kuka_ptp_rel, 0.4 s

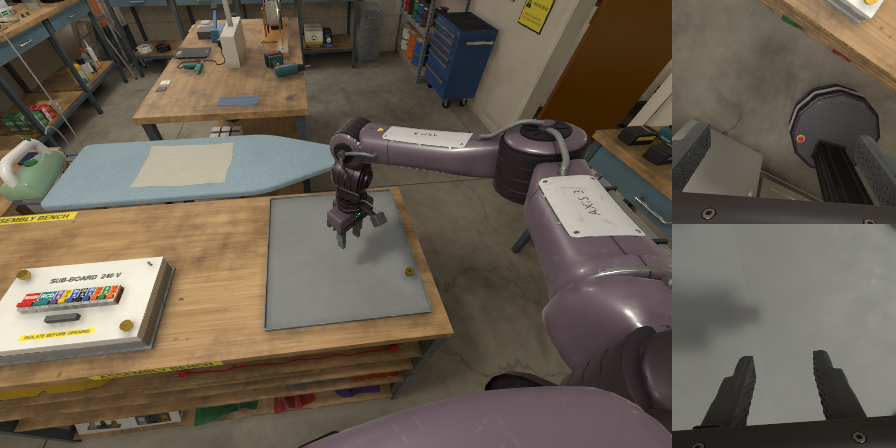R joints 85 36 -100 75 -76 -1 106, 554 -222 1008, 0 -1 -100, -40 91 -1, 44. L joints 5 127 -7 117 -69 32 132, 367 432 1220, 0 0 -100, 22 -98 0, 110. Torso joints 887. Base. Head -21 49. Camera 130 -24 1596, 61 -23 -75, -35 -94 0

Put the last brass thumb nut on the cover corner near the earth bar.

R: PTP_REL {A1 2.96, A2 14.41, A3 -4.50, A4 9.23, A5 2.44, A6 0.80, A7 -38.50}
L: PTP_REL {A1 -0.36, A2 -0.03, A3 -0.01, A4 -0.39, A5 0.12, A6 0.01, A7 -0.25}
